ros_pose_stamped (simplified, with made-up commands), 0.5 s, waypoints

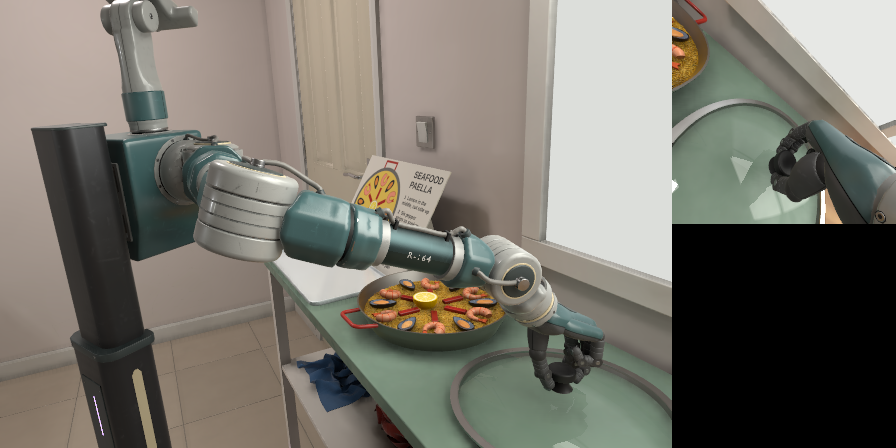R 204 -707 55, 1 -7 -100, 87 -49 4, 26, tips 15 27 124, 24 68 125, 6 68 125, -10 40 65, -22 39 59. Base. Camera -451 -848 475, 75 61 -27, 61 -79 -7
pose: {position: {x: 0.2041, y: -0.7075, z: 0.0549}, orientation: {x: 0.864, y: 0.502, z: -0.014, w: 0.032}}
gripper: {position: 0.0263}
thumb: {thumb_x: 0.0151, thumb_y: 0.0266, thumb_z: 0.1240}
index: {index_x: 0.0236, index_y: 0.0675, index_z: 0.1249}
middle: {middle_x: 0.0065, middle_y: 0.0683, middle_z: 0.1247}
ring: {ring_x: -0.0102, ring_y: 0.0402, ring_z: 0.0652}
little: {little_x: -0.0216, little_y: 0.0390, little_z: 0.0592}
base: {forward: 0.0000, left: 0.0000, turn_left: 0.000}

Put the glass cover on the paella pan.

pose: {position: {x: 0.2052, y: -0.7082, z: 0.0672}, orientation: {x: 0.864, y: 0.502, z: -0.013, w: 0.033}}
gripper: {position: 0.0041}
thumb: {thumb_x: 0.0180, thumb_y: 0.0582, thumb_z: 0.1120}
index: {index_x: 0.0217, index_y: 0.0505, index_z: 0.1193}
middle: {middle_x: 0.0057, middle_y: 0.0513, middle_z: 0.1181}
ring: {ring_x: -0.0102, ring_y: 0.0402, ring_z: 0.0596}
little: {little_x: -0.0201, little_y: 0.0400, little_z: 0.0543}
base: {forward: 0.0000, left: 0.0001, turn_left: 0.000}
